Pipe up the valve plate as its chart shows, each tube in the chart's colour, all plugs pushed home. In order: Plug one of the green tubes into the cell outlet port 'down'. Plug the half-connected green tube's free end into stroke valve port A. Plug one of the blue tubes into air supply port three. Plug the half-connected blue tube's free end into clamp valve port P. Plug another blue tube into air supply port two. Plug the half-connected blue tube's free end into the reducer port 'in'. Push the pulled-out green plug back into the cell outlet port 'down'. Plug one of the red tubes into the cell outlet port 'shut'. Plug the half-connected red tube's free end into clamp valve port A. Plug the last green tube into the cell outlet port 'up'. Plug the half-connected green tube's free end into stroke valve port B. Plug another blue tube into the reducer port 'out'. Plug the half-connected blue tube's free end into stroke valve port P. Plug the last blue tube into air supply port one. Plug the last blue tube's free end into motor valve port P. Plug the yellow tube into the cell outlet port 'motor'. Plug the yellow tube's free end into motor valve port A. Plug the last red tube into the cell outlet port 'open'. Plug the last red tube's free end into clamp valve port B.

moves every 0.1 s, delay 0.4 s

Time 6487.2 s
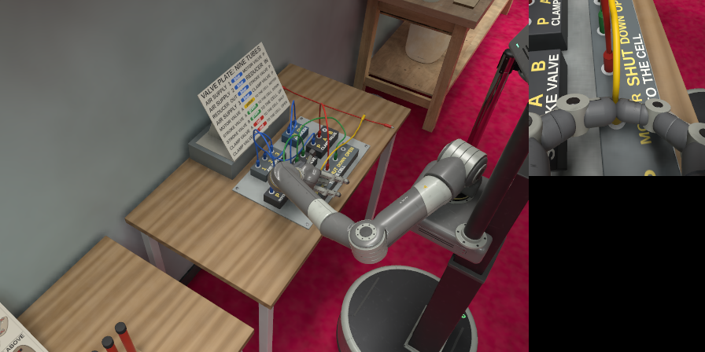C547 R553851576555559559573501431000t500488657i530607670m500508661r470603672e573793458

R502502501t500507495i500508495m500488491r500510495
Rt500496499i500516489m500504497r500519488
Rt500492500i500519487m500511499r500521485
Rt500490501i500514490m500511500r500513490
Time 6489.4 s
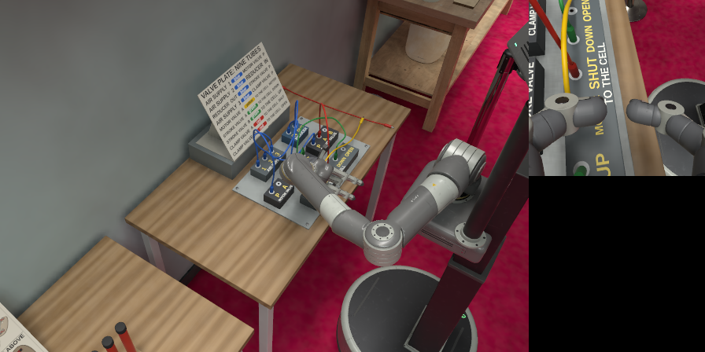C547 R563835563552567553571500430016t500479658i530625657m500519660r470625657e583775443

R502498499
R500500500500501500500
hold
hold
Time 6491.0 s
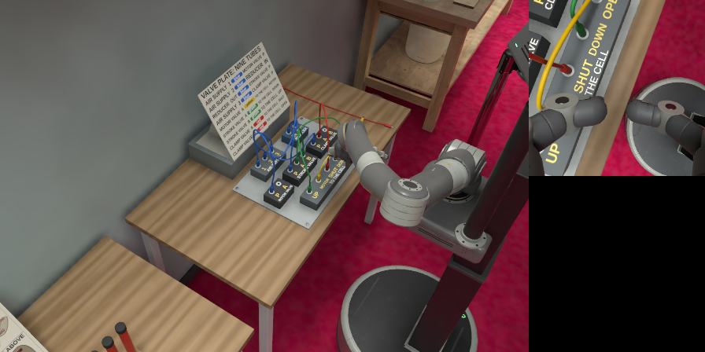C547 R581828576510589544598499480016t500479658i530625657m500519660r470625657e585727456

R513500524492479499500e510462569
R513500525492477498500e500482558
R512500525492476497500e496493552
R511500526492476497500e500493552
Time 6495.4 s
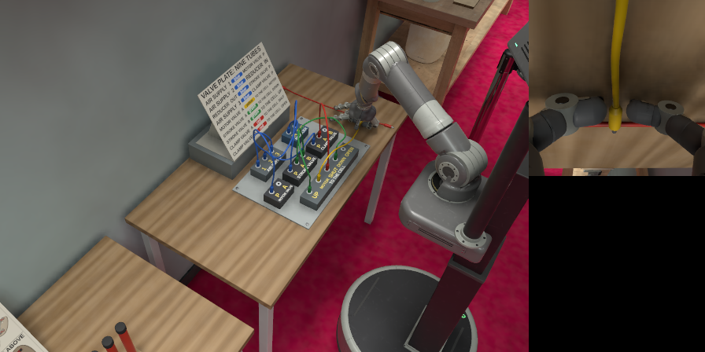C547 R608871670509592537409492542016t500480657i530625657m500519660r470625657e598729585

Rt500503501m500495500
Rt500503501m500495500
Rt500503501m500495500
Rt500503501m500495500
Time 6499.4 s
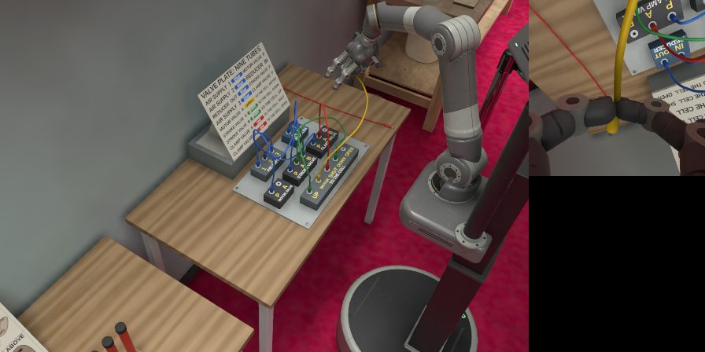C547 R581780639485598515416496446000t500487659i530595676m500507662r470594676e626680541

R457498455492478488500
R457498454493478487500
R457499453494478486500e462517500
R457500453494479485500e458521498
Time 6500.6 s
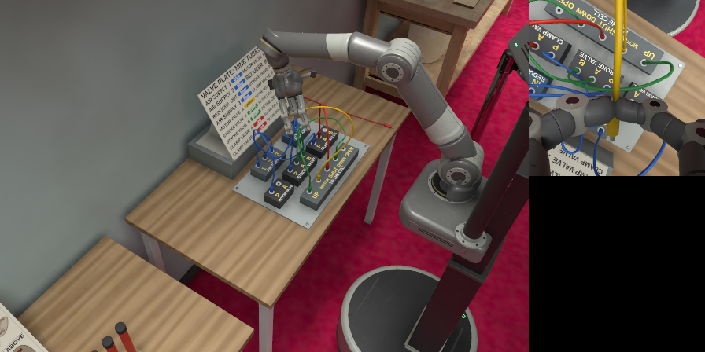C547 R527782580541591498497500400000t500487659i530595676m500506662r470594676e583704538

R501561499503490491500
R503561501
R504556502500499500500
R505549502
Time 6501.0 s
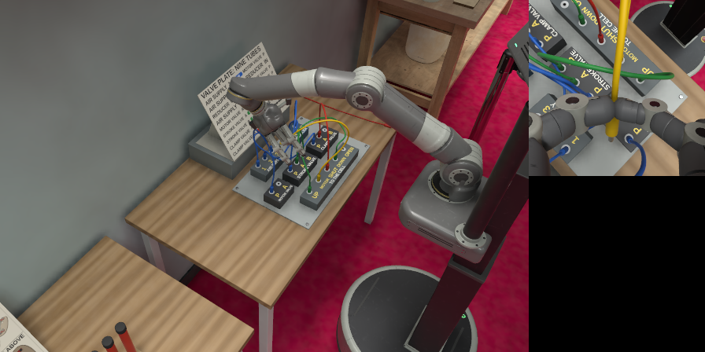C547 R521807574561578513522500402000t500487660i530595676m500506662r470594676e567724534

R504540501t500519487i500498501m500472478r500499500
R504529502t500519486i500498501m500471477
R503517502t500520485i500498501m500470476
R502507501r500501500
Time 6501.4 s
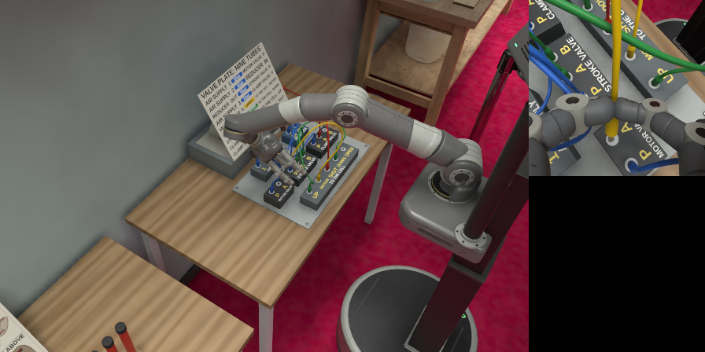C547 R523833574565574518528500404000t500487660i530595676m500506662r470595676e561737536

hold
hold
hold
hold
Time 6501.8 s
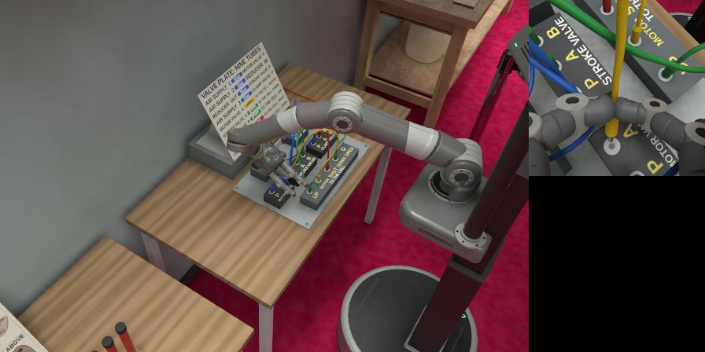C547 R524844574565574518528500404000t500487660i530596676m500506662r470593677e560741537

hold
hold
hold
hold
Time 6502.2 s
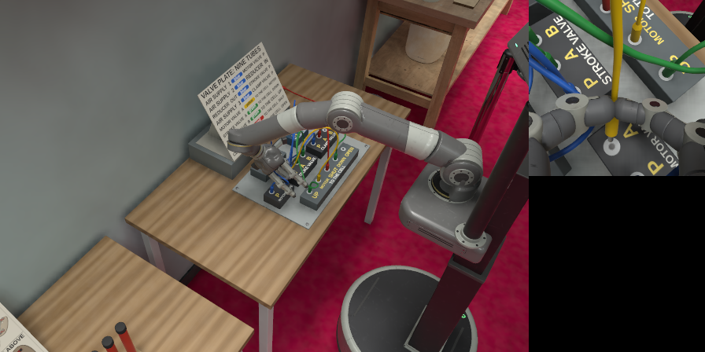C547 R524844574564574518528500404000t500487660i530596676m500506662r470595676e560740537

R496506499502500495500
R493513497504500491500
R493516496503500492500
R495514497502500495500i500499500
R498511499
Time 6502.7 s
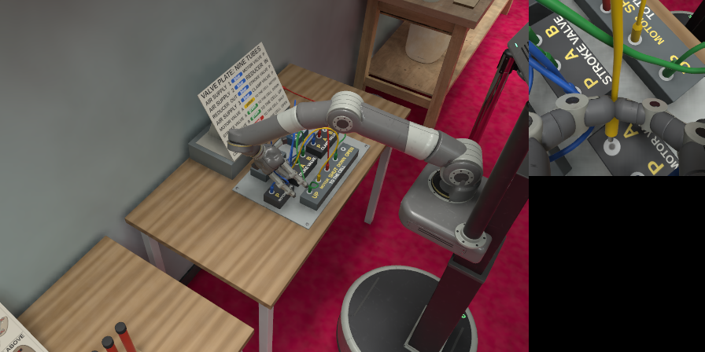C547 R524844574565574518528500404000t500487660i530595676m500506662r470595676e559744537

R498510500
R497508500
R497508499t500520486m500471477
R493505497t500518488i500501500m500474480r500501499
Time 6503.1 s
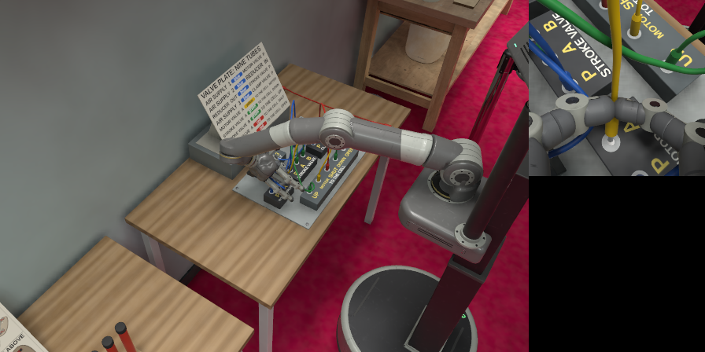C547 R521849573572566521527500404000t500487660i530595676m500506662r470595676e555758534

R489501496t500515490i500503499m500477484r500503498
R488501495t500513491i500505498m500480486r500506497
R490503495t500512492i500506497m500482488r500508496
R491505495i500506497m500481487r500507496
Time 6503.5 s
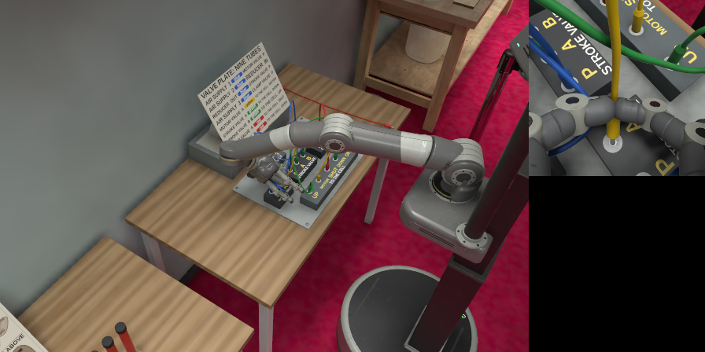C547 R521851573572566521527501404000t500487660i530595676m500506662r470595676e555760534

R492506495t500513492i500505497m500480487r500505497
R493507496t500514491m500480486
R495507498m500479486
R497507499t500515491m500478485
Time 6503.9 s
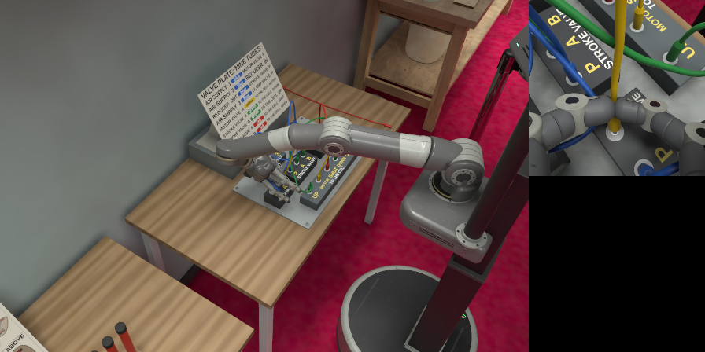C547 R518848573572566521528501404000t500486660i530601673m500506662r470601673e554764533

R498507499t500515490i500499501r500500501
R499506500t500516490m500477484r500499501
Ri500498501m500476483
Rt500516489i500498501r500497501
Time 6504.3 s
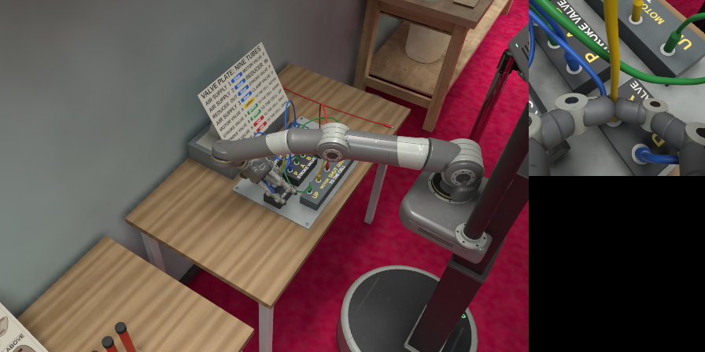C547 R514849571572566522528501404000t500486660i530605671m500506662r470604671e554769533

Rt500517489i500498501m500475482r500498501
R500505499i500498501r500498501
Rt500518488m500474481r500498501
Ri500497501m500473480r500497502
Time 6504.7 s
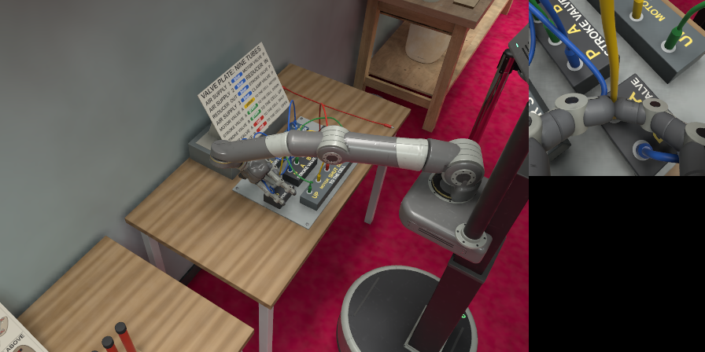C547 R514849571572566522528501404000t500486660i530603672m500506662r470604672e554770533

R501505500i500497502
Rt500519487m500472479r500497502
R502507500i500498501m500472478r500497501
R503508500t500520486i500498501m500471477r500497501
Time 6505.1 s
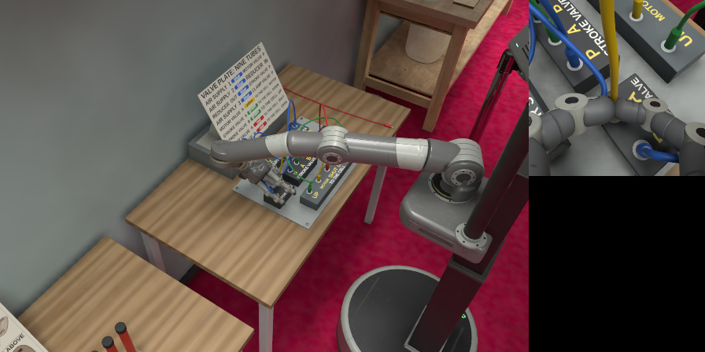C547 R514849571572566522528501404000t500486660i530601673m500506662r470602673e554770533

R503510500i500497501m500470477r500497501
R502511500m500470476r500498501
R501510500i500498501r500498501
R502512500i500498501r500498501
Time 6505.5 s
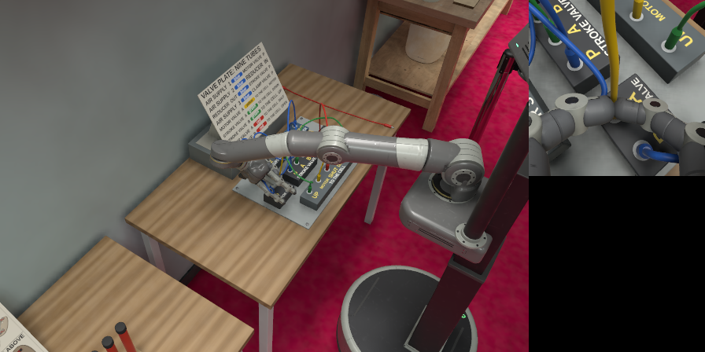C547 R514849571571567522528501404000t500486659i530598675m500506662r470598675e554770533

R502512500499500499500r500498501
Rt500520486
hold
hold
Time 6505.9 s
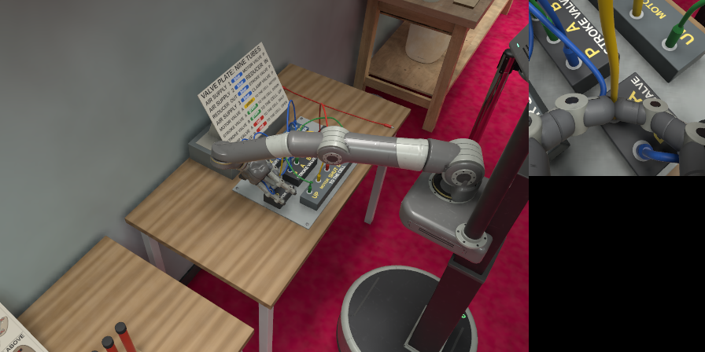C547 R514850571571567522528502404000t500486659i530596676m500506661r470597675e554770533

R503506500
R503502500m500470477
R502501500t500514490i500507497m500479484r500507497
Rt500502496i500520489m500497494r500520489
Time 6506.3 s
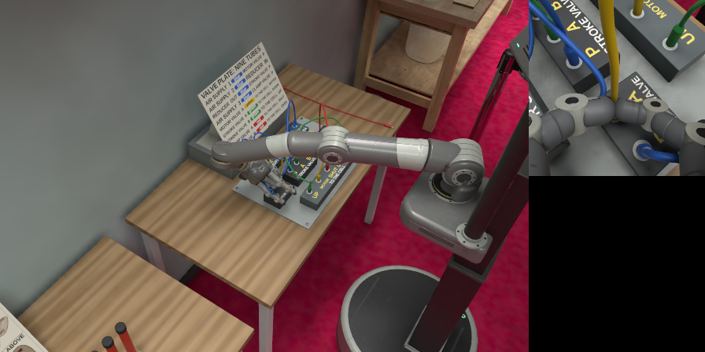C547 R514850571571567522528502404000t500486659i530595676m500506661r470596675e554770533

Rt500494498i500522486m500511498r500521487
Rt500493499i500523484m500513499r500523483
R501501500t500492500m500513500r500517486
Rm500510500r500514487
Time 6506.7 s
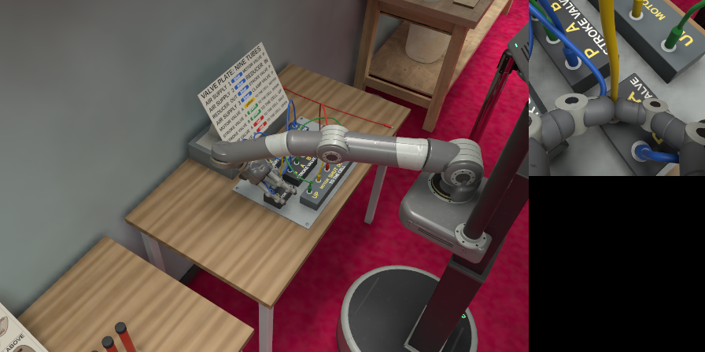C547 R514850571572566522528501404000t500486659i530602673m500507661r470603673e554769533

Rt500498500m500506500r500509492
hold
hold
Rm500501501r500500499
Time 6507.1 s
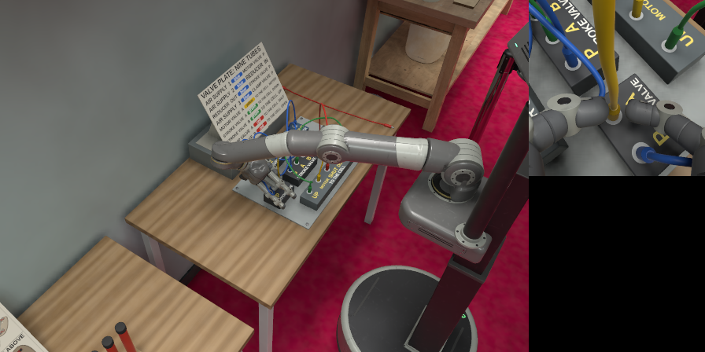C547 R515850571572566521528500404017t500479658i530625657m500520659r470628654e554769533

Rt500501500m500500501r500499501
Rm500499501r500498503
R500499500m500498500r500499501
R498496498m500498500r500497503
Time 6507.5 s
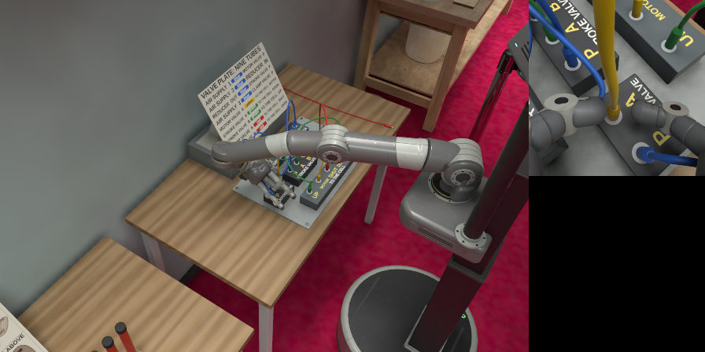C547 R515850571572566521528500404021t500479657i530625657m500523660r470629653e554769533

R496492496m500498500r500496504
R495490495r500501499
R495490495m500499500r500502498e500500503
R497488493500501501500m500499500r500501498e502489508
R501482486499502503500r500502498e505464508
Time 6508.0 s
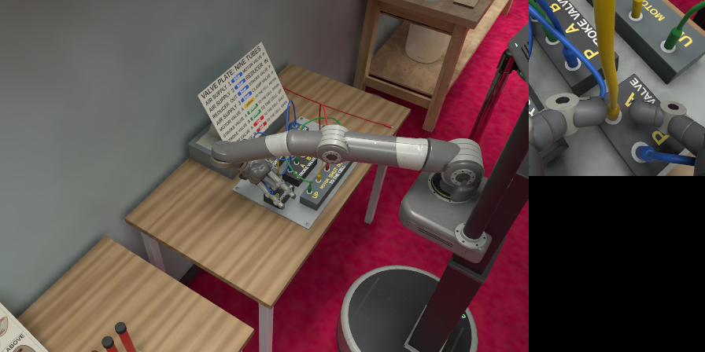C547 R514849571572566521528500404017t500479657i530625657m500520660r470625657e554769532

R504478478498502505500r500503497
R506475473498502507500r500503496
R508471468497503509500r500504495e518437508
R510468465497503510500e522439509
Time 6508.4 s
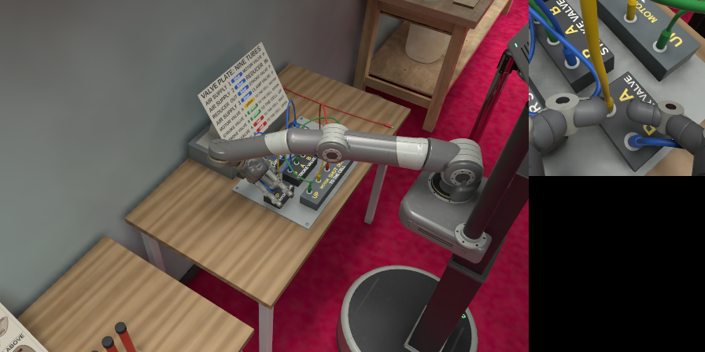C547 R512844568571567521527501404016t500479658i530625657m500518660r470623659e555762534

R510470468497503509500r500505495
R508476473497503507500
R505483480498502505500r500505496
R503489488
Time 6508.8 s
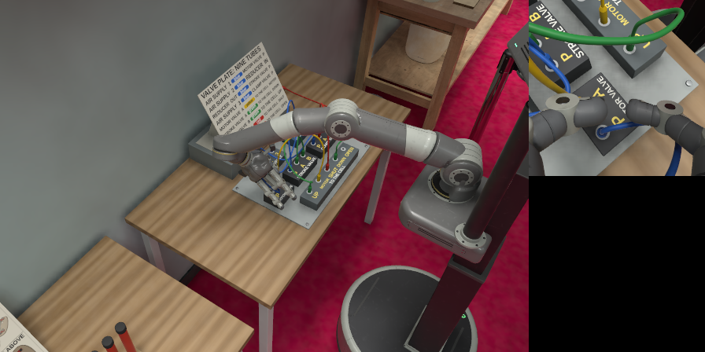C547 R515832555563576517524501403015t500480658i530625657m500518660r470622659e562735537

R501495495499501501500r500502498
R500499499
Rr500499501
hold
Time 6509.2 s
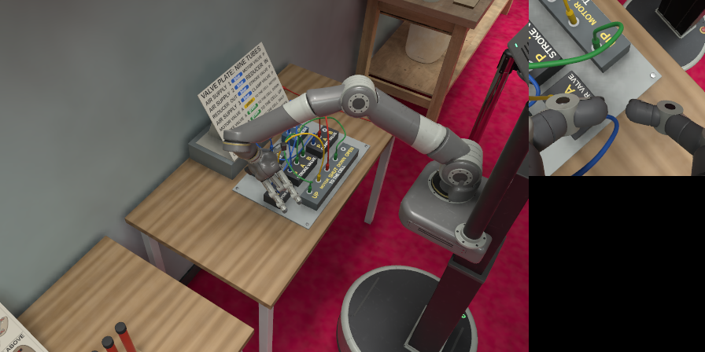C547 R518823544555582514522501402015t500480658i530625657m500518660r470624657e568722536

R500500500
R500499500
R500487501500504500500
R500471501500510500500
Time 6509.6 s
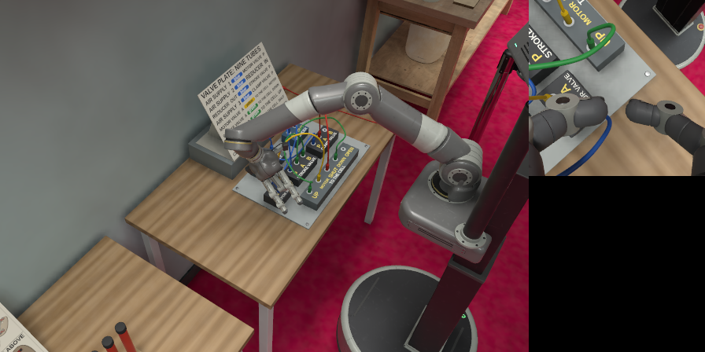C547 R518822543555583512521501402015t500480658i530625657m500518660r470625656e569722536

R502456504500516500500
R505446507500520500500
R512443515500523500500
R521448525499525500500
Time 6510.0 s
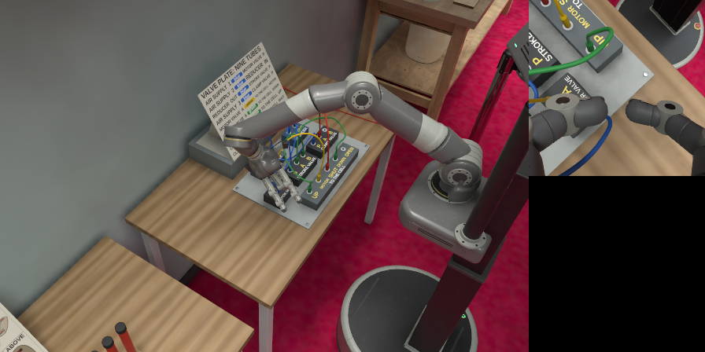C547 R518816543556583509514501401015t500480658i530625657m500518660r470625657e570720537

R531461535499527500500
R538474544500528500500
R542486547500529500500
R543495548500529500500
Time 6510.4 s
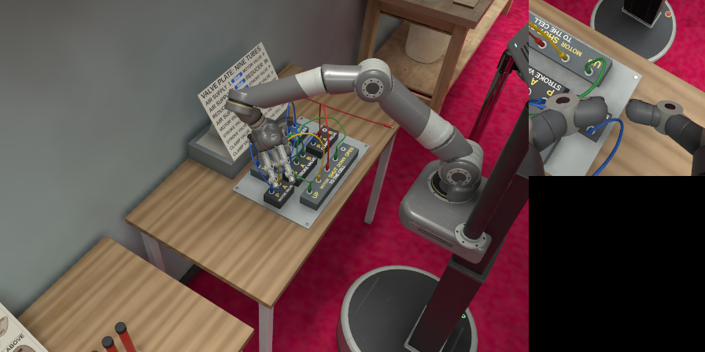C547 R523792549554583490480501402015t500480658i530625657m500518660r470625657e580709541

R543499548501529501500
R542500547502529501500
R541499545502529501500
R540500544503529502500
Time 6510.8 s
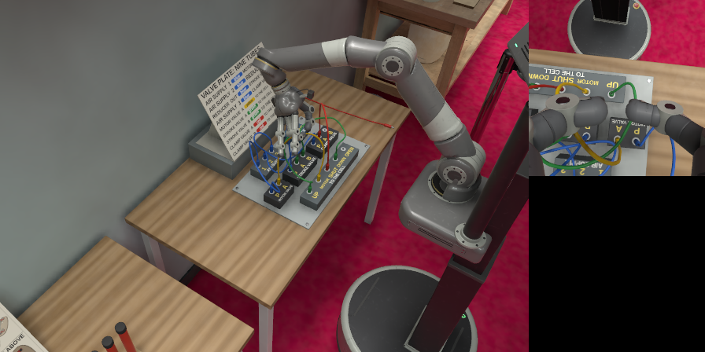C547 R540785568544584468440500420015t500480658i530625657m500518660r470625657e596699551

R540500544503529502500
R540499543504529501500
R539499542504528501500
R539499541505528501500
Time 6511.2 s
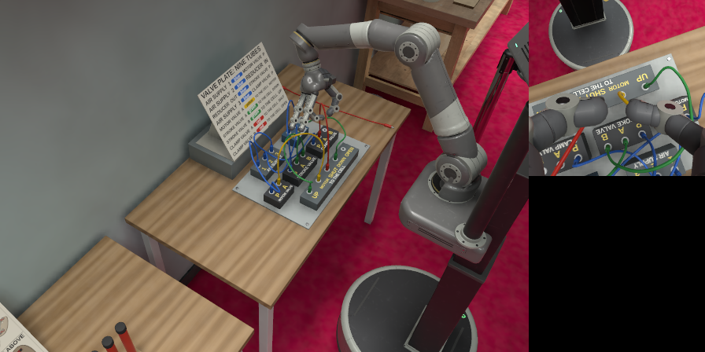C547 R558785588524586455411501454015t500480658i530625657m500518660r470625657e610693556

R539500540505529500500
R538500540506529499500
R537500540506528499500
R537499539506528498500
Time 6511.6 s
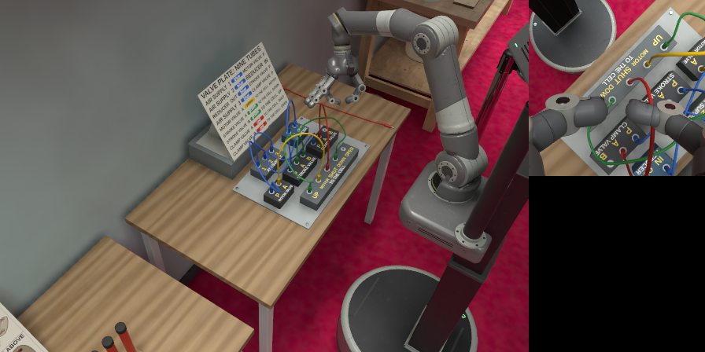C547 R575785607502589455400500497015t500480658i530625657m500518660r470625657e621689558

R538499540506528497500
R537499540507528497500
R537500540507528496500
R537500540506528494500
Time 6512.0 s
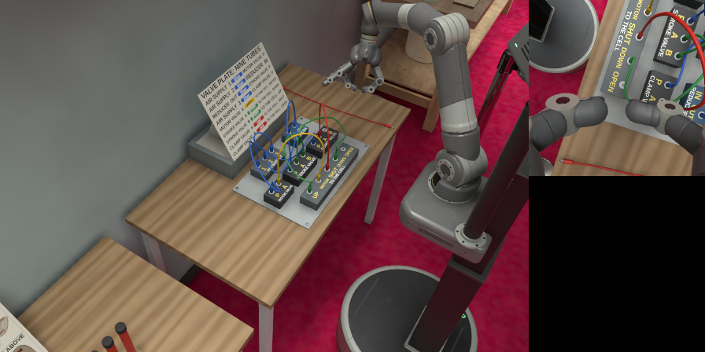C547 R592785625485593465409501541015t500480658i530625657m500518660r470625657e628688560

R537500540506528494500
R537502541506527493500e496507511
R536508541505527492500
R534518540504528491500
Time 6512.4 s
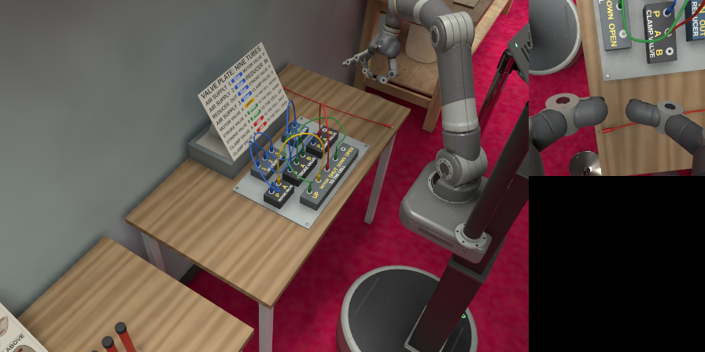C547 R609785643480596481435501576015t500480658i530625657m500518660r470625657e632689562

R530532536503528491500
R524544529502527490500
R514554518502526489500
R505561509501525490500
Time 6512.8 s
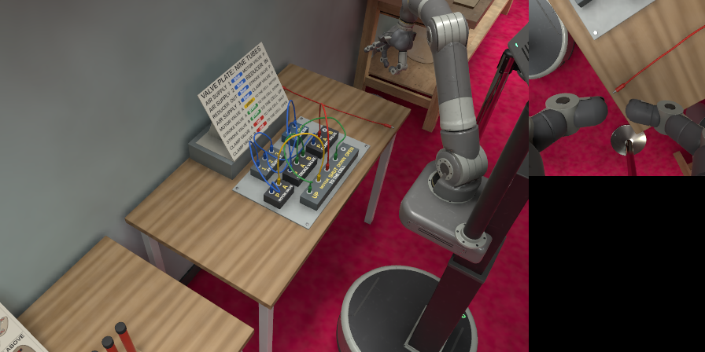C547 R626789661486599495474501597015t500480658i530625657m500518660r470625657e630694570

R500563503500524490500
R498564501499523490500
R497559500498519491500
R497551499498514493500
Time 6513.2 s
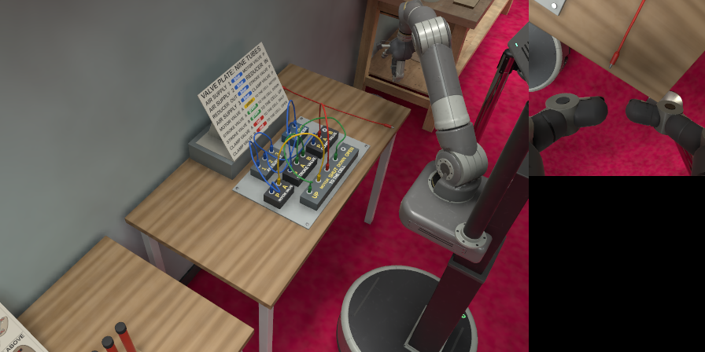C547 R634811670500600498515502599015t500480658i530625657m500518660r470625657e622706580

R498539499500508496500
R499527499
R499515499
hold
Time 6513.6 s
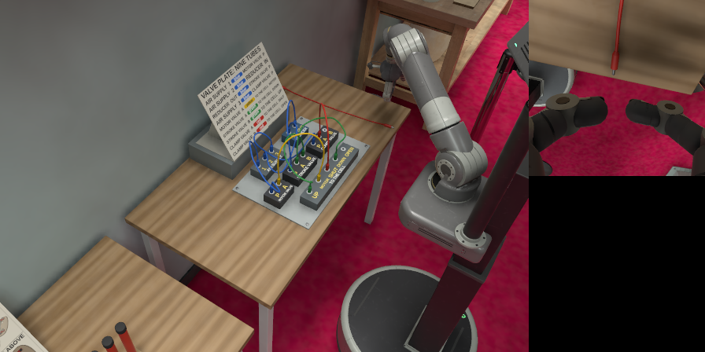C547 R634837671511599493544501590015t500480658i530625657m500518660r470625657e611722589

hold
hold
R500513499499500496500
R500527499498500492500
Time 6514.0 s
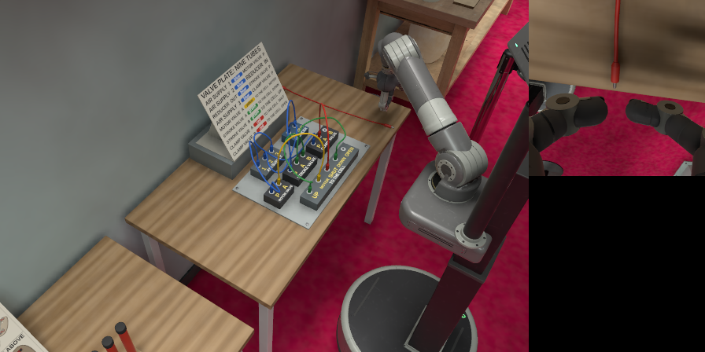C547 R633844671512599493547500589015t500480658i530625657m500518660r470625657e610726591

R498538499498500487500
R498542499498501485500
R499540498498501488500
R500534499499500492500
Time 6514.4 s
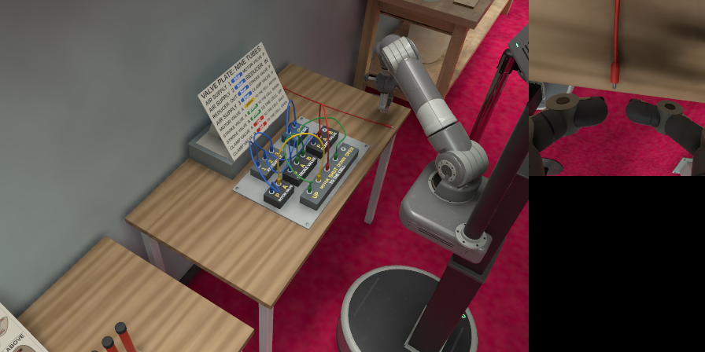C547 R634850670518598492547499589015t500480658i530625657m500518660r470625657e607732592

R500524500500500496500e492524501
R499516500e495515500
R499508500
hold
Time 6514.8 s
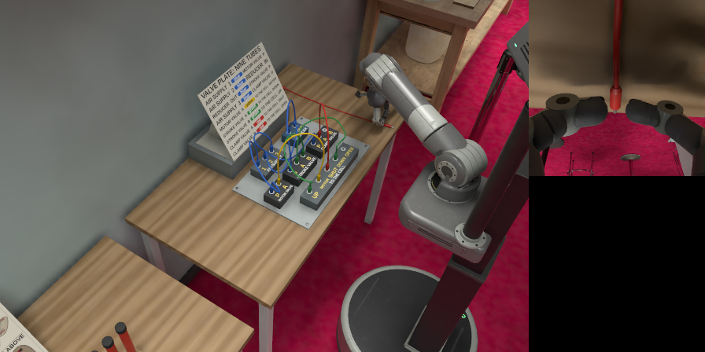C547 R634867670535593488547494588015t500480658i530625657m500518660r470625657e599750595

Rt500504501m500495500
hold
Rm500495500
R501502500t500503501m500495500
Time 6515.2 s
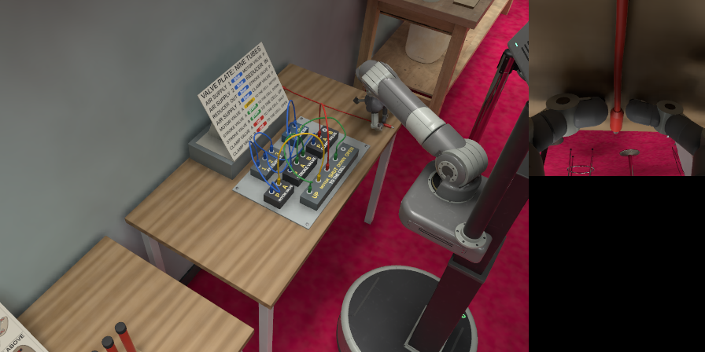C547 R633871670536593488547493588015t500480657i530625657m500518660r470625657e598754595

Rt500503501m500495500
Rm500495500
Rt500503501m500495500
Rt500504501m500495500
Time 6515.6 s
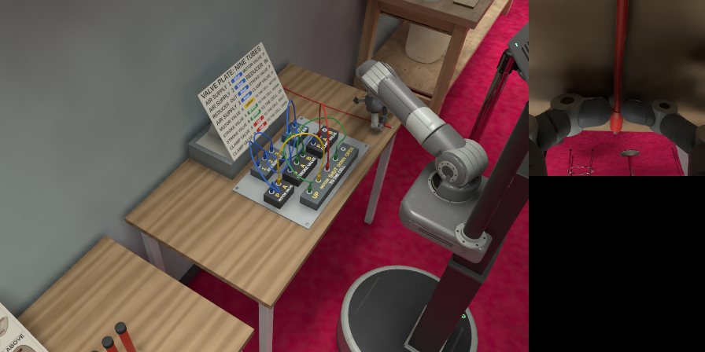C547 R633871670536593488547493588006t500484657i530625657m500513660r470625657e598754595

Rm500495500
Rt500500499m500498499
Rt500507496i500498502m500487492r500497502
Rt500514491i500494505m500477484r500494505
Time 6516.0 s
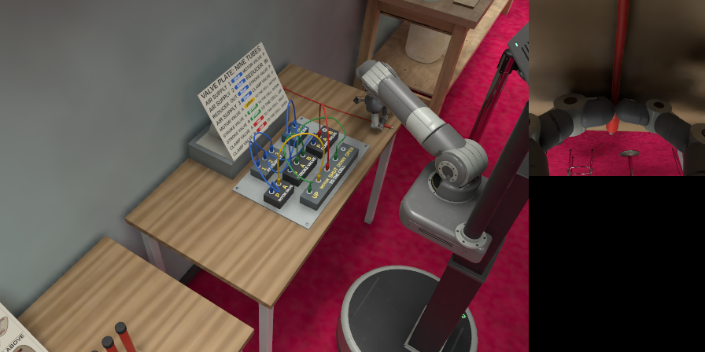C547 R633871670536593488547493588000t500486658i530625657m500509661r470625657e598754595

Rt500519488i500491508m500471478r500493506
Ri500491507m500472479r500492506
Ri500492506r500492506
Ri500492506r500492506
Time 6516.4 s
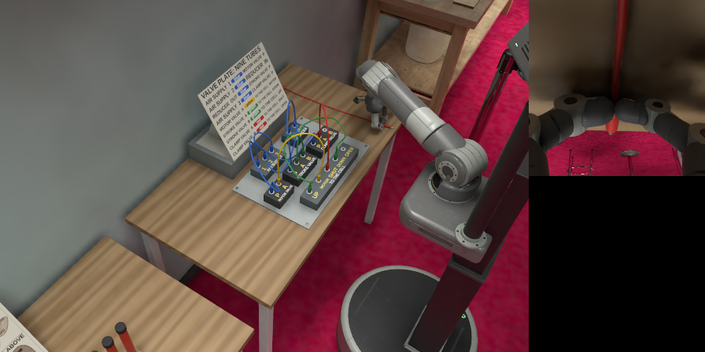C547 R633871670536593488547493588000t500486658i530623659m500508660r470622659e598754595

Ri500492506r500492505
Rr500492505
R500495499i500492506r500492505
R500482499r500492505
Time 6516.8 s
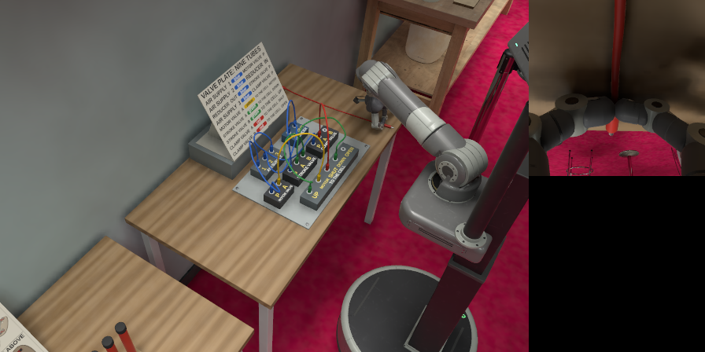C547 R633871670536593489547492588000t500487658i530618662m500507661r470613666e598754595

R501474499i500492505r500492505
R501475499t500515490i500492505m500475482r500493503
R500484500t500512493i500492505m500480487r500494503
Rt500509495i500492505m500485491
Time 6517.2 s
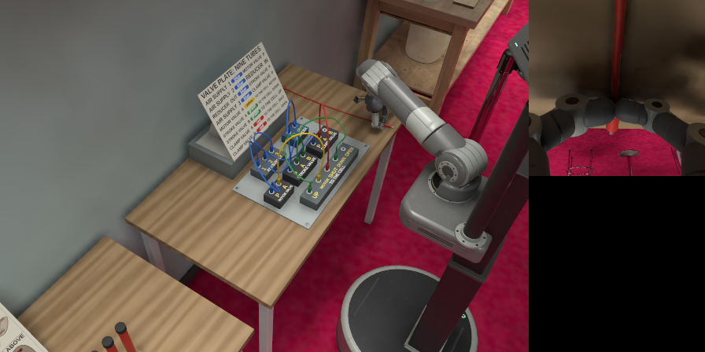C547 R633868670536593489547492588000t500487658i530612667m500507661r470604672e598751594

R500499500i500493504r500496502
Ri500496502r500498500
Rr500499500
Ri500499500
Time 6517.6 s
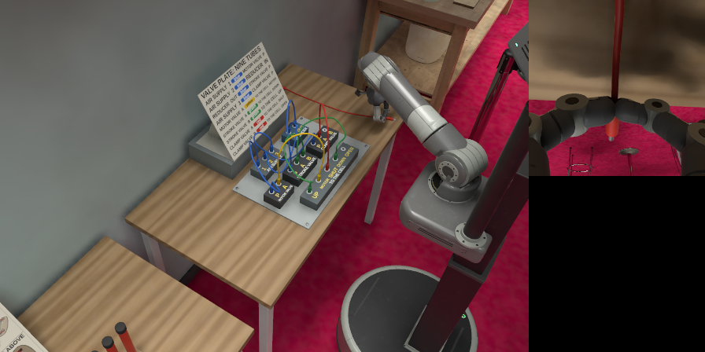C547 R634860670536593489547493588000t500486659i530603673m500508661r470596676e598747593

R501492500501499502500i500499500
R502476500503499506500
R504460501505499511500t500511494i500498501m500483489e511456489
R506448501507499515500t500512492i500497501m500480487e519446485
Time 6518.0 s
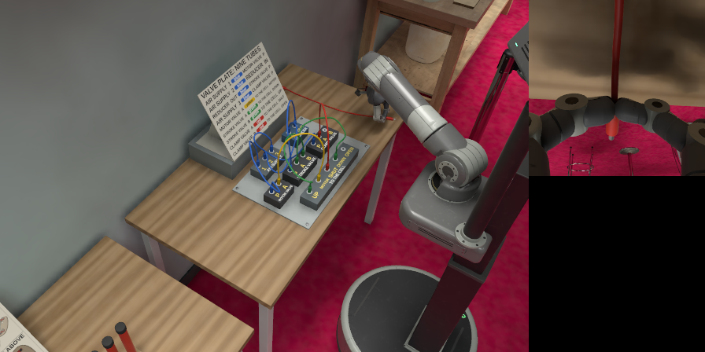C547 R634860670536593488547493588000t500486659i530599675m500508661r470594677e598747593

R506442502508498517500t500515490m500477483
R506439501508498518500t500516489m500474481
R507438501508498518500t500518488m500472479
R507438502508498519500t500519487m500471477
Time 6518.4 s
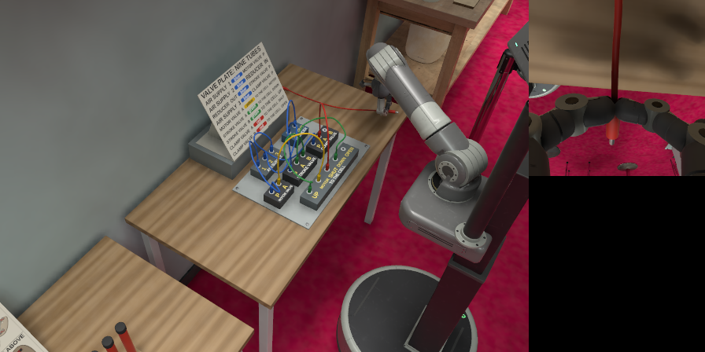C547 R635845670522598496546493589000t500487659i530597676m500508661r470594677e603729588

R507438502507498519500
R507438502507498519500
R505439501507498518500
R502438500506498517500
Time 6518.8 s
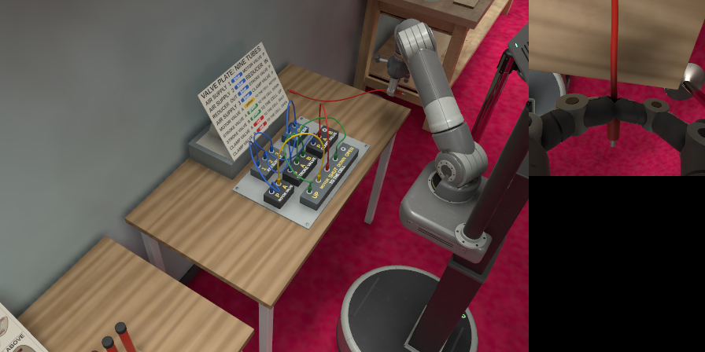C547 R637817671494599510545493589000t500487659i530595676m500507661r470594677e620704578

R495441495505498517500
R483448487505498516500
R469462477505498514500
R457481469504498513500
